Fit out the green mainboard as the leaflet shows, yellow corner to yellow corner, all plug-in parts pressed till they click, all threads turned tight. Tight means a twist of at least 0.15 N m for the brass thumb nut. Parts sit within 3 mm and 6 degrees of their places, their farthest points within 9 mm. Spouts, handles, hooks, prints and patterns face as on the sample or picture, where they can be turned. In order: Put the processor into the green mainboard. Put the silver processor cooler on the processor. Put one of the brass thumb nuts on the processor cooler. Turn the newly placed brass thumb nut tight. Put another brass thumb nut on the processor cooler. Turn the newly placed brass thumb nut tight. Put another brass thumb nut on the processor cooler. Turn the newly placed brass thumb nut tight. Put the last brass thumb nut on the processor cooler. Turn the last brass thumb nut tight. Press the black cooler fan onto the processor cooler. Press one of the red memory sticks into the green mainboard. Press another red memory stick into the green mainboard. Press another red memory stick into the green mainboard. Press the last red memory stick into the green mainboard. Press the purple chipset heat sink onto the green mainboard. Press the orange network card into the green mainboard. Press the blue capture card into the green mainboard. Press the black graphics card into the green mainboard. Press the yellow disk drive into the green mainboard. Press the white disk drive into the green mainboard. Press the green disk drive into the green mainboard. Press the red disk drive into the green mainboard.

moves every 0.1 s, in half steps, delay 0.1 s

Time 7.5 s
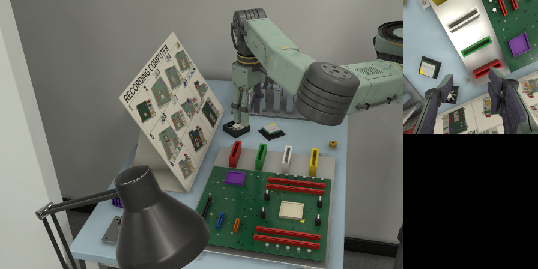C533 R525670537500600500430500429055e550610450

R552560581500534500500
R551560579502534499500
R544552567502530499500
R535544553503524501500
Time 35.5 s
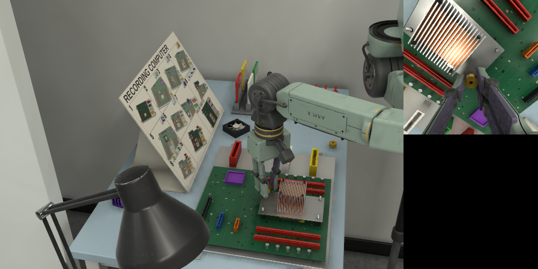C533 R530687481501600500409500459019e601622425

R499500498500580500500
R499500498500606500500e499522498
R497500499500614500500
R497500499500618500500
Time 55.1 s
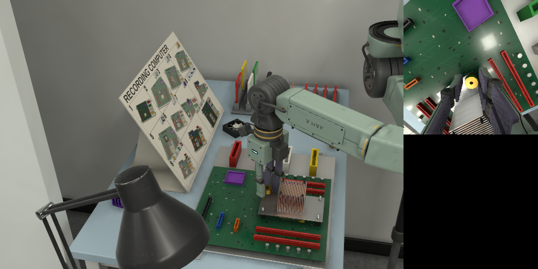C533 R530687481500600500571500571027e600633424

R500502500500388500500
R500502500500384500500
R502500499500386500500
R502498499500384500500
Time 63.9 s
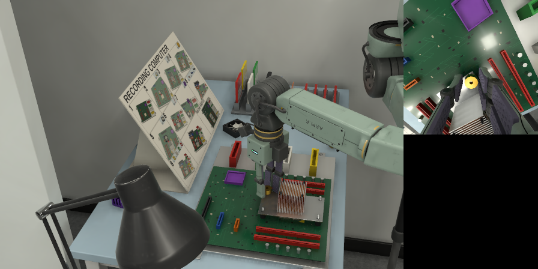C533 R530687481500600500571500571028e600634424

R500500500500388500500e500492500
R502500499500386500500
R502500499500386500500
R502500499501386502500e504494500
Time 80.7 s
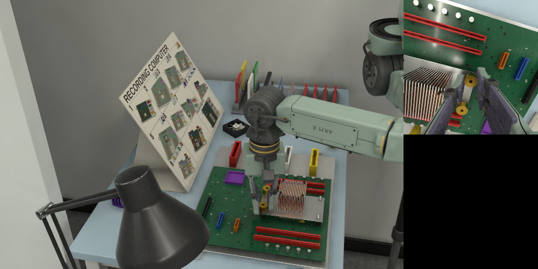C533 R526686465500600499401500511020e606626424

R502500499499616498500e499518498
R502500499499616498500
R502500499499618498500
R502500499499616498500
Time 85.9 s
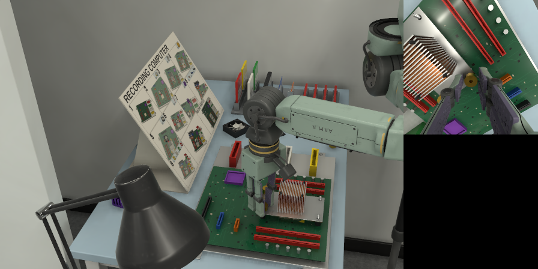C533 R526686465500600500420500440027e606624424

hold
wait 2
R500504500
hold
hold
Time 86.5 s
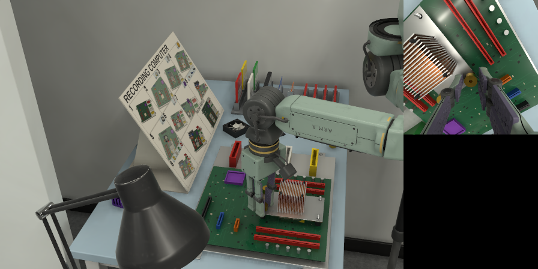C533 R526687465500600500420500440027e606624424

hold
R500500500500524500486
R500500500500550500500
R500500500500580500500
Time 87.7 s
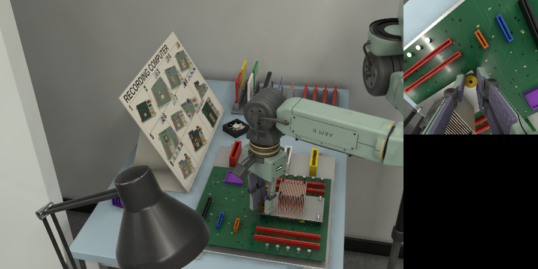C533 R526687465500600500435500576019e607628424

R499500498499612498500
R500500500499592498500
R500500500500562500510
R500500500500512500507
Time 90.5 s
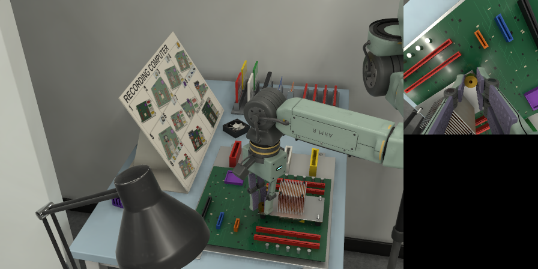C533 R526687465500600500444500583020e606629424

R500500500499612498500e499512498
R500500500499592498500
R500500500500564500510
R500500500500512500507
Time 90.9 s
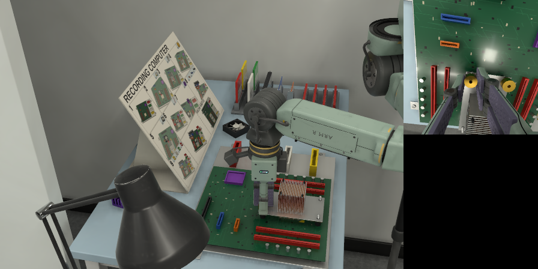C533 R526687465500600500520500598020e606631424

R500500500500464500500
R500500500500422500500
R500500500500396500500
R500500500500384500500e500494500
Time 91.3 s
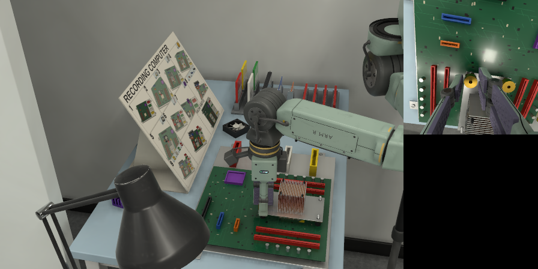C533 R526687465500600500502500600027e606630424

R501500502500382500500
R501500502500382500500
R498500501500384500500
R498500501501384502500e500494500
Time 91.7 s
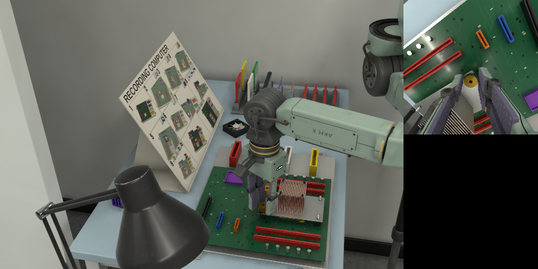C533 R526687466500600500425500567027e606628424

R498500501501384502500
R500500500500386500500
R500500500500388500500
R500500500500408500500
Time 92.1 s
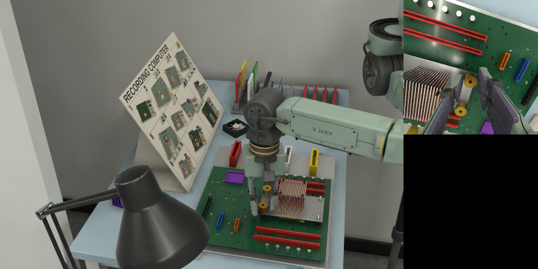C533 R526687466500600500401500487027e606626424

R500500500500438500486
R500500500500486500500e500504500
R500500500500536500500
R500500500500578500500
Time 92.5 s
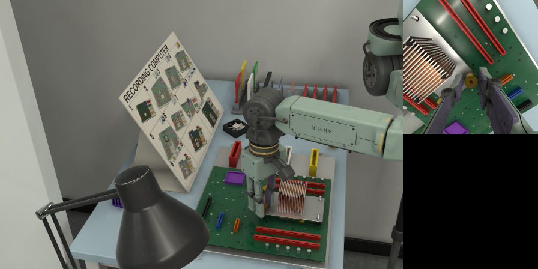C533 R526687466500600499416500446023e606624424

R500500500500604500500
R500500500500616500500
R500498500500618500500e499516498
R500498500499616498504
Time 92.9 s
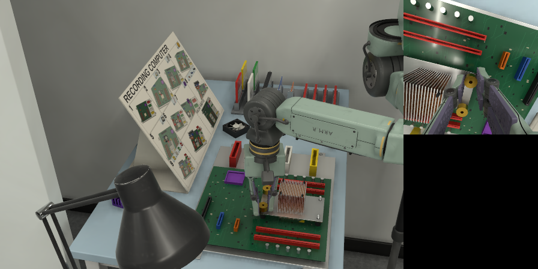C533 R526687465500600499401500512020e606626424

R500498500499616498500
R500498500499616498500
R500498500500616500500
R500498500500616500500e502512499
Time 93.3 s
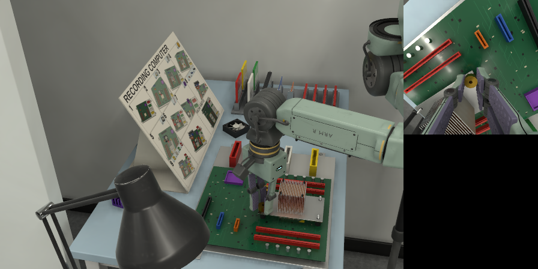C533 R526687465500600500444500583019e606628424

R500498500500612500500
R500498500499594498500
R500498500499566498500
R500498500500536500500
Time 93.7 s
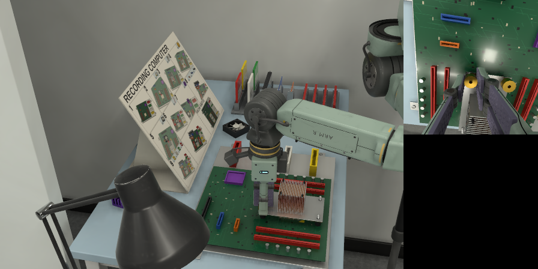C533 R526687465500600500519500598019e606630424

hold
hold
hold
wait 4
R500496500500476500510
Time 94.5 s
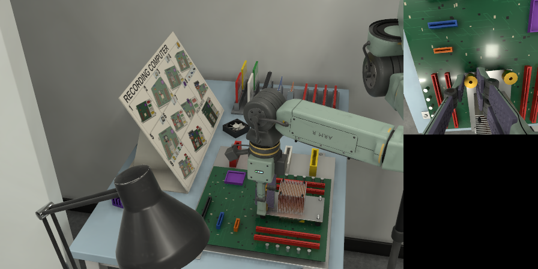C533 R526687465500600500535500594019e606630424

R500496500500450500507
R501496502500420500500e499498498
R501498502500398500500
R500502500500384500500
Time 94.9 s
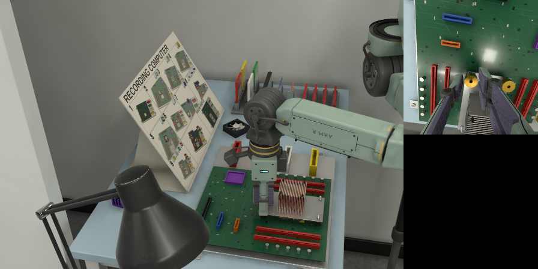C533 R526687465500600500501500600027e606630424

R500502500500384500500
R500500500501384502500
R500500500501384502500e500494500
R500500500500384500500
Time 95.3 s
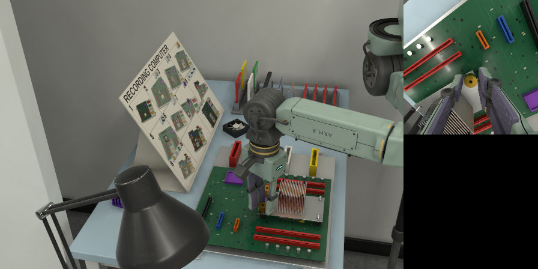C533 R526687465500600500425500566027e607627424

R498500501500384500500
R498500501500384500500
R500500500500388500500e500494500
R500500500500406500500
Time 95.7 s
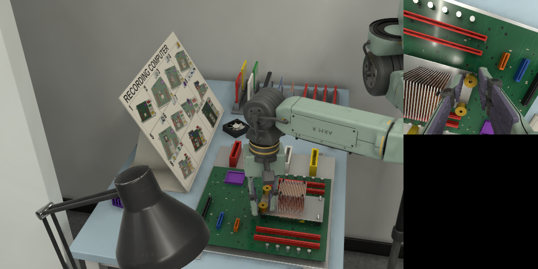C533 R526687465500600500400500498027e606625424

R500500500500438500486
R500500500500488500500
R500500500500536500500
R500500500500578500500
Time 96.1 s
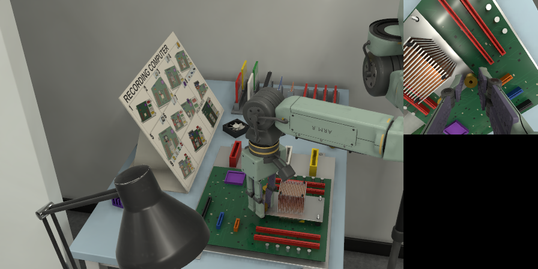C533 R526687465500600499416500446023e606624424

R501500502500604500500
R501500502500616500500e501516497
R501500502500618500500
R501500502500614500504
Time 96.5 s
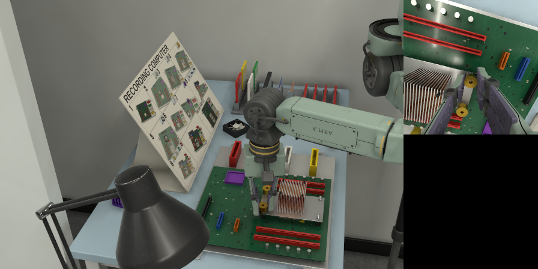C533 R526687465500600499401500512020e606626424

R503500501499618498500
R503500501499618498500e502512499
R503500501499618498500
R502500499499618498500
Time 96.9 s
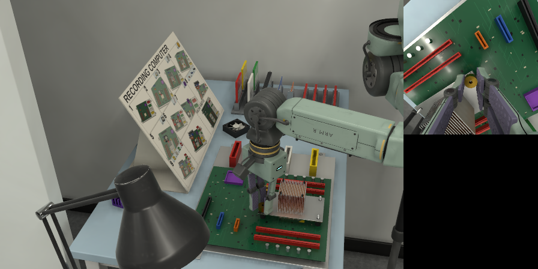C533 R526687465500600500443500582020e607628424

R502500499499612498500
R502500499499594498500
R502500499499564498510
R502500499499512498507
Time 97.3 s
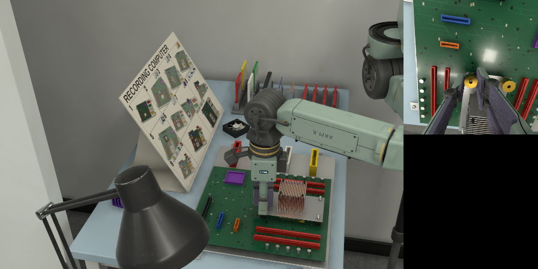C533 R526687465500600500520500598020e607631424

R502500499500462500500
R501500502500422500500
R501500502500396500500e497494499
R500500500500384500500
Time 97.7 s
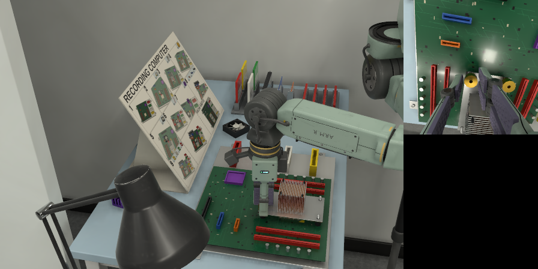C533 R526687465500600500511500599027e607630424

R500500500500382500500
R498500501500384500500
R498498501500384500500e498492501
R500500500500382500500
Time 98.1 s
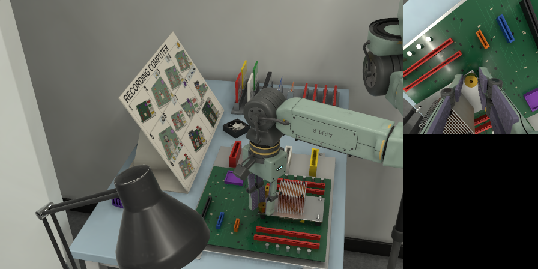C533 R526687465500600500426500567027e606628424

R500500500501382502500
R498500501501386502500e500492500
R500500500500388500500
R500500500500408500500
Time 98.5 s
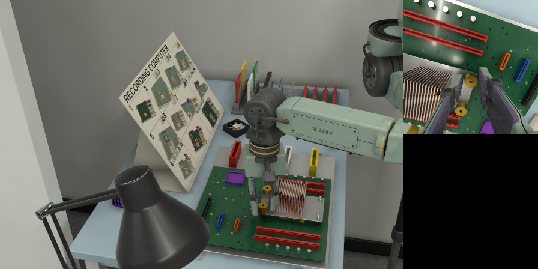C533 R526687466500600500401500487027e607626424

R500500500500436500486
R500500500500486500500
R500500500500536500500
R500500500500578500500e499514498
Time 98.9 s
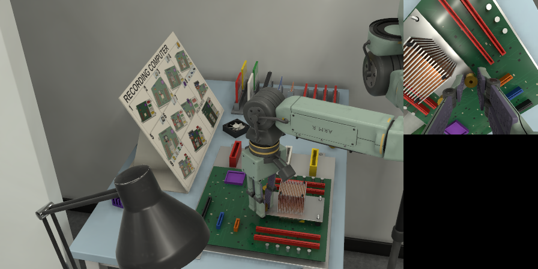C533 R526687465500600499416500446020e606624424

R500500500500604500500
R500500500500614500500
R500500500500614500504
R500500500499618498500e497514499
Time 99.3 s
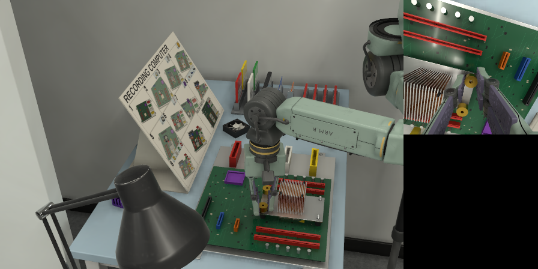C533 R526687465500600500400500501020e607626424

R500500500499618498500
R500500500500616500500
R500500500500618500500
R500500500499616498500
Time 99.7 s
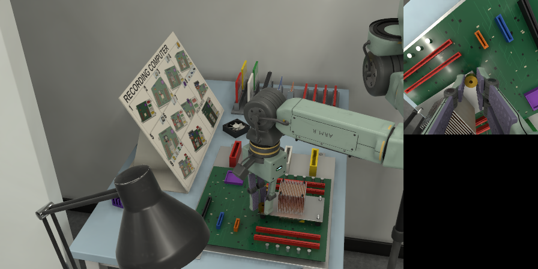C533 R526687465500600500444500583019e607629424

R502500499499614498500
R502500499500592500500e500512500
R502500499500564500510
R503500501500512500507
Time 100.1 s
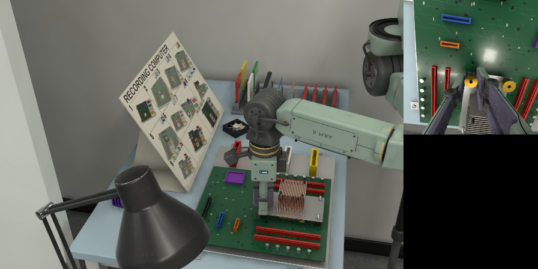C533 R526687465500600500519500598019e606630424

R500500500500464500500
R500500500500424500500
R500500500500396500500
R501500502500384500500
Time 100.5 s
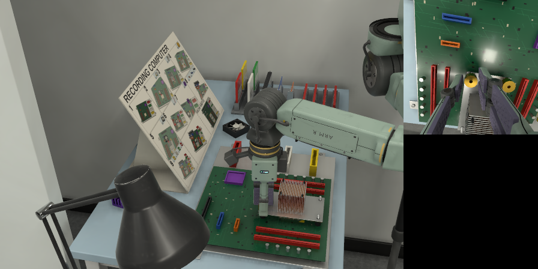C533 R526687465500600500502500600027e607630424

R499500503500382500500e498494501
R498500501500382500500
R498498501500382500500e499496498
R500498500501384502500
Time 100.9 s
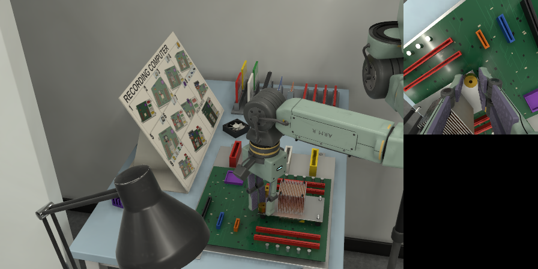C533 R526687466500600500425501566027e606628424

R500502500501384502500
R500502500500386500500
R498500501500386500500
R500500500500406500500
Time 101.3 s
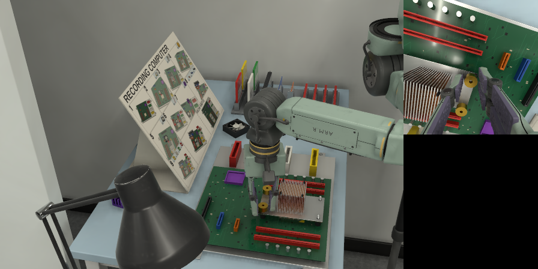C533 R526687465500600500400500499027e606626424

R500500500500432500500
R498500501500462500500
hold
hold
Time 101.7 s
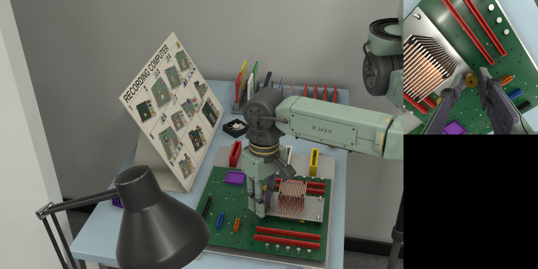C533 R526687466500600499420500440027e606624424

hold
hold
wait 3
R500502500500524500486e504510499
R500502500500552500500
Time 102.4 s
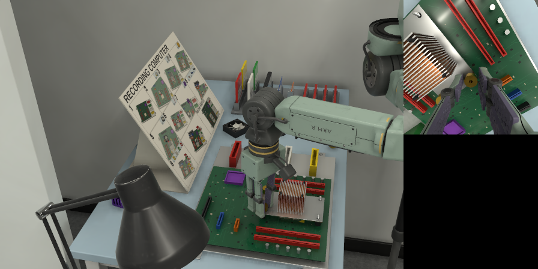C533 R526687466500600499420500440027e606624424

R502500499500580500500
R502498499500602500500
R502498499500614500500
R501498497499616498500
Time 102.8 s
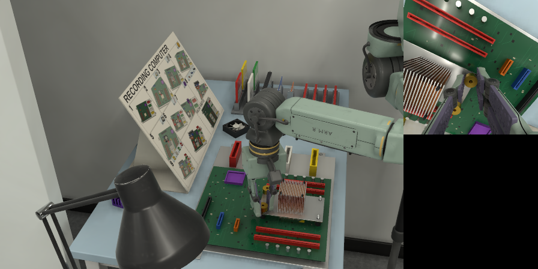C533 R526687466500600500401500490020e606626424

R501498497499616498500e499514498
R499498498500616500504
R499498498500618500500
R499498498500614500500
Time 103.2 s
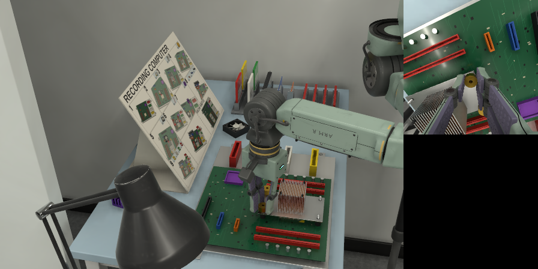C533 R526687466500600500421500561019e606629424

R499498498500614500500
R499498498498614501500
R499498498498594501500
R497498499500564500510e497508499
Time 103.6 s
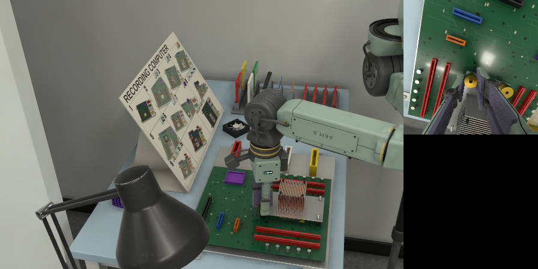C533 R526687465500600500504500600019e607630424

R498498501500512500507
R498498501498462501500
R501500502500422500500
R501500502500398500500
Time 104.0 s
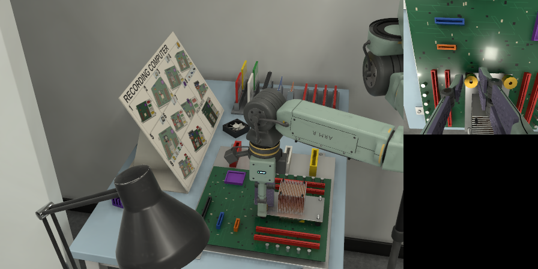C533 R526687465500600500517500598026e606630424

R500500500500384500500e502494499
R501500502500384500500
R500500500500382500500
R500500500500384500500e499494498
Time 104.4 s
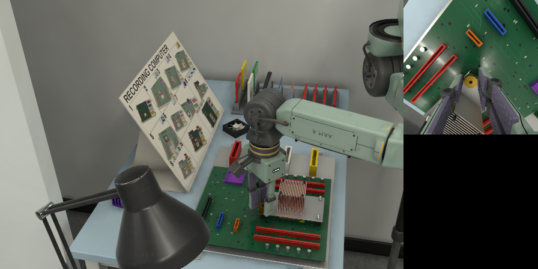C533 R526687465500600500450500587027e606629424

R500500500501382502500
R498500501501384502500
R498500501500382500500
R498500501500388500500
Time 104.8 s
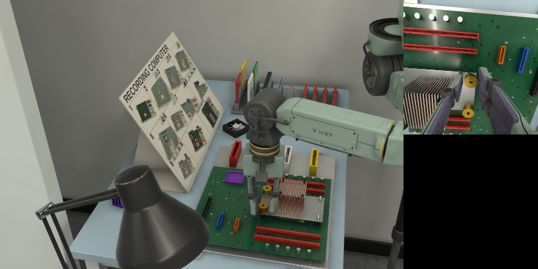C533 R526687465500600500400500508027e606627424

R500500500500406500500
R500500500500436500486e502498499
R500500500500488500500
R500500500500538500500
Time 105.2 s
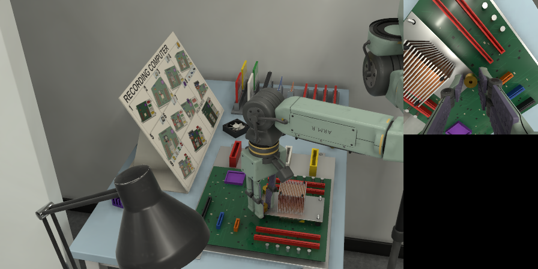C533 R526687465500600499417500444026e606624424

R500500500500580500500
R500500500500604500500
R500500500500614500500e501516497
R502500499500616500504
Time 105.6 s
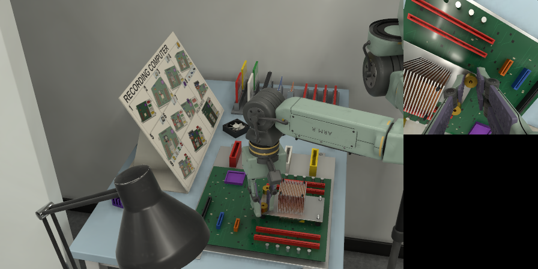C533 R526687466500600499400500490020e606626424

R500500500500614500500
R500500500499614498500
R500500500499618498500
R499500498500618500500e500514500
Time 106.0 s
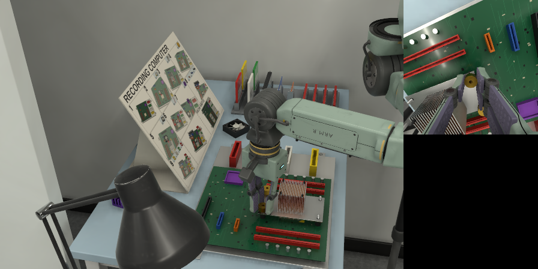C533 R526687465500600500420500561020e606628424

R499500498500614500500
R499500498500610500500
R500500500500592500500
R500500500500564500510
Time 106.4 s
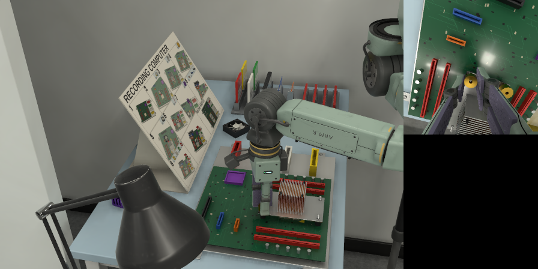C533 R526687465500600500503500600019e607630424

R500500500500514500507
R500500500500464500500
R500500500500422500500e497500499
R500500500500396500500
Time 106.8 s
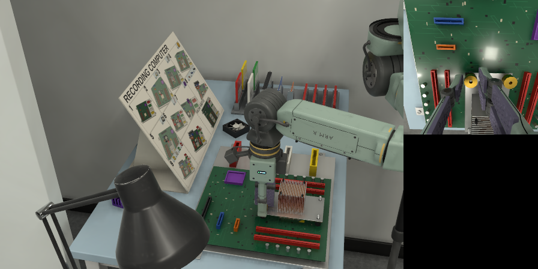C533 R526687465500600500518500598027e607630424

R501500502500386500500
R501500502500382500500
R499500503500382500500
R498500501500384500500e500494500
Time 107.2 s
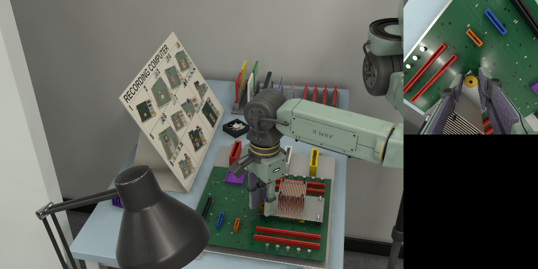C533 R526687465500600500441500581027e606629424

R500500500501386502500
R500500500501384502500
R498498501500384500500e497490499
R499500498502386499500
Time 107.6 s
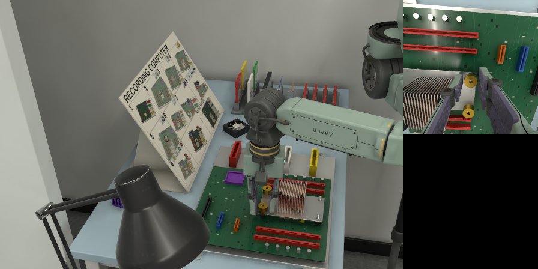C533 R526687466500600500402500520027e607626424

R499502498500410500500
R500502500500436500483
R499498503500488500500
R500498500500536500500
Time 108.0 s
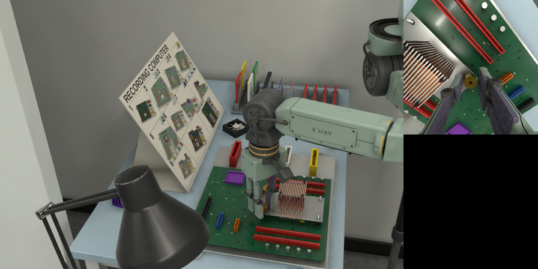C533 R526688465500600499417500445026e606625424

R500500500500578500500
R500500500500604500500e501516497
R502500499500616500500
R502500499500616500500
